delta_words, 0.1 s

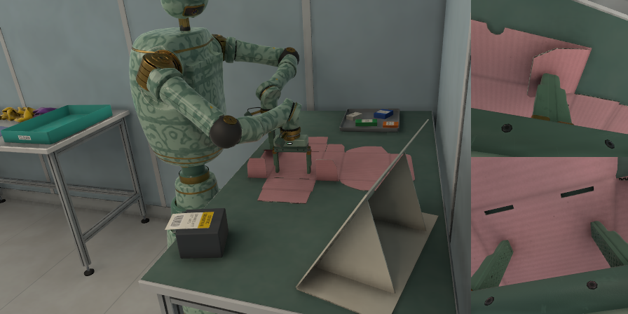R 135 580 1248, 0 100 0, -95 0 31, 100. L 81 553 1424, 0 100 0, 33 0 95, 0. Base. Camera 595, -4 38 92, 99 12 0

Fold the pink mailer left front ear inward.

R down 7 near 1 tipaway 0 L right 11 up 28 away 33 tipaway 0 open 1 B500500500
